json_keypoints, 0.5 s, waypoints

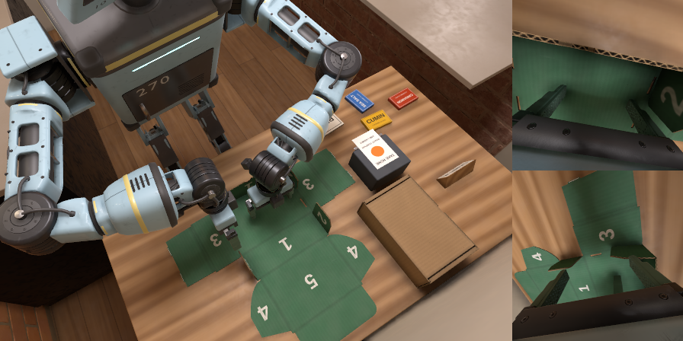R 476 -92 877, 17 -2 -99, -98 10 -17, 110. L 467 54 795, 1 0 -100, 9 100 0, 109. Base. Camera 765 -144 1668, -42 23 -88, 57 82 -6
{"right": {"points": [456.0, -89.9, 995.4, 540.0, -97.9, 888.3, 412.9, -85.5, 866.1]}, "left": {"points": [466.0, 54.1, 914.7, 472.6, 118.5, 794.8, 460.6, -10.1, 794.7]}, "base": [0.0, 0.0, 0.000]}

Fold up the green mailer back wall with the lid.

{"right": {"points": [553.9, -97.8, 992.7, 619.7, -103.8, 873.4, 490.8, -91.4, 872.0]}, "left": {"points": [465.1, 53.9, 898.8, 471.2, 120.7, 780.0, 458.7, -8.5, 777.6]}, "base": [0.0, 0.1, 0.000]}
